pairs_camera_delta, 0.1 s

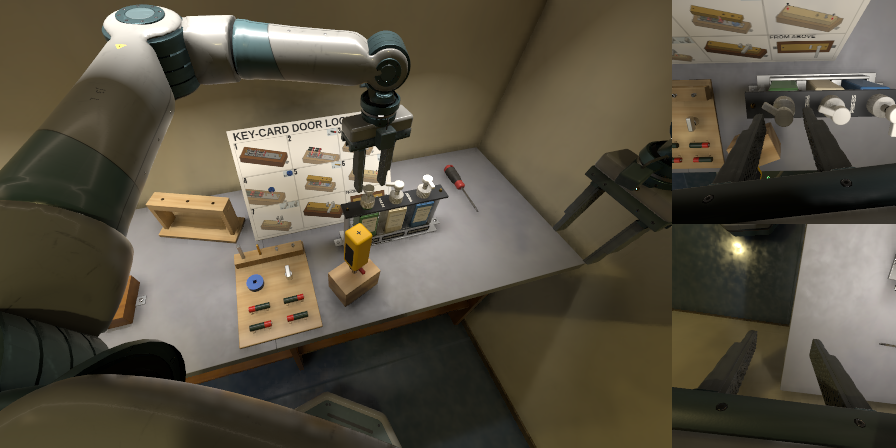R 464 32 540, 0 62 78, -26 -76 60, 68. L 78 -96 649, 0 62 78, 93 -30 23, 48. Base. Camera 663, 0 -62 -78

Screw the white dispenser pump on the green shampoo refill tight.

R: position x=+0 y=+0 z=+0 | L: position x=+0 y=+0 z=+0 rotation rx=-0.1 ry=-20.9 rz=-26.2 | base forward=+0 left=+0 turn_left=+0.0
